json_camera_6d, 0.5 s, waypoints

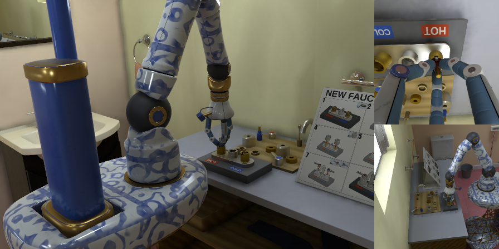R 114 58 1302, 6 93 36, -22 -34 92, 9, tips 0 -11 146, 11 7 147, -11 7 147. Base. Camera 539, -7 -95 -30
{"arm": {"position": [0.114, 0.058, 1.302], "rotation": [-0.973, 0.130, -0.190, -0.224, -0.335, 0.915], "gripper": 0.009, "thumb": [0.000, -0.011, 0.146], "index": [0.011, 0.007, 0.147], "middle": [-0.011, 0.007, 0.147]}, "base": [0.000, 0.000, 0.000]}

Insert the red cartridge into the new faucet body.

{"arm": {"position": [0.114, 0.060, 1.302], "rotation": [-0.973, 0.129, -0.191, -0.224, -0.335, 0.915], "gripper": 0.030, "thumb": [0.000, -0.023, 0.147], "index": [0.020, 0.011, 0.147], "middle": [-0.019, 0.011, 0.147]}, "base": [0.000, 0.000, 0.000]}
